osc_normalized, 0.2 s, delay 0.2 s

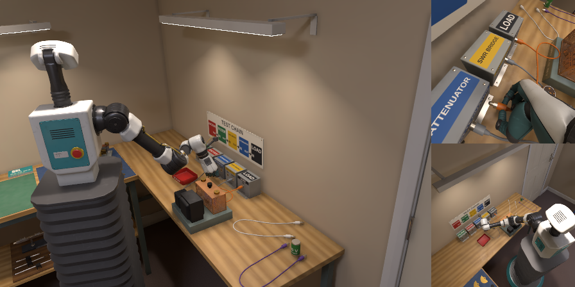R 353 -602 41, 45 -15 -88, -86 -35 -38, 3, tips 17 34 106, 18 58 109, 7 45 62, -10 43 56, -22 42 51. Base. Camera -1323 -402 997, 90 -12 -41, -16 -99 -6

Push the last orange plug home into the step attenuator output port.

[0.001, -0.031, 0.004, 0.027, 0.016, -0.085, 1.00, 0.000, 0.000, 0.000, 0.000, 0.000, 0.000, 0.000, 0.000, 0.000, 0.000, 0.000, 0.000, 0.000, 0.000, 0.000, 0.000, 0.000, 0.000]
